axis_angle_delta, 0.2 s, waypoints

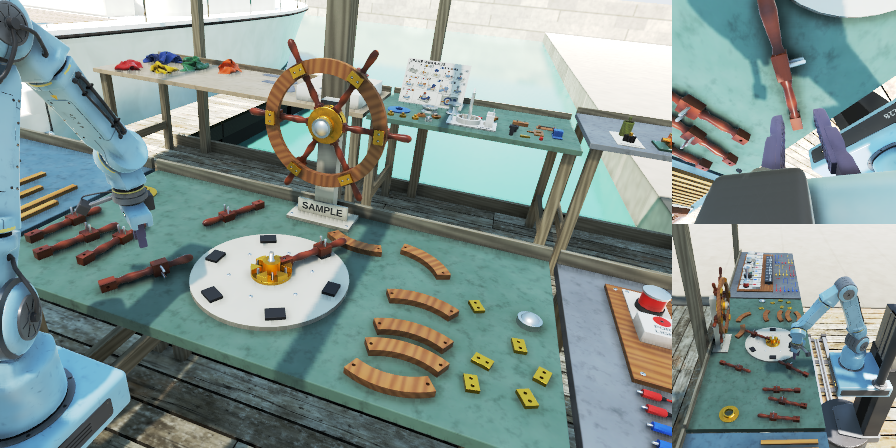R 432 66 116, 4 -3 -100, -57 -82 0, 30. Base. Camera -250 -608 651, 84 26 -48, 34 -94 8

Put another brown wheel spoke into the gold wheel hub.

position: -0.3 0.9 -3.5; rotation: -0.69 -0.13 0.71 2.0
base: 0.0 0.0 0.0
